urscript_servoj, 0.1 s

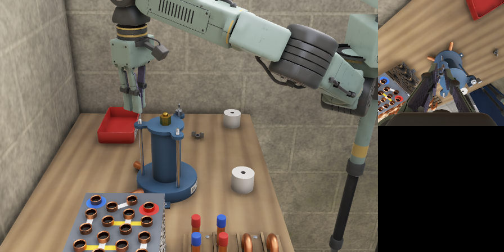R joints -61 116 79 81 -115 -103 3, 737 143 225, 0 0 -100, -48 -88 0, 15. Torso joints 618. Base. Camera 564 933 568, 6 -89 -45, -100 -7 0
servoj([-1.0670, 2.0239, 1.3863, 1.4185, -2.0062, -1.8044, 0.0508])
rq_move(222)
set_torso([0.618])
set_base([0.000, 0.000, 0.0000])

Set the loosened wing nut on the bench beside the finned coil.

servoj([-1.0547, 2.0304, 1.3984, 1.3580, -2.0001, -1.8184, 0.0178])
rq_move(255)
set_base([0.000, 0.000, 0.0001])
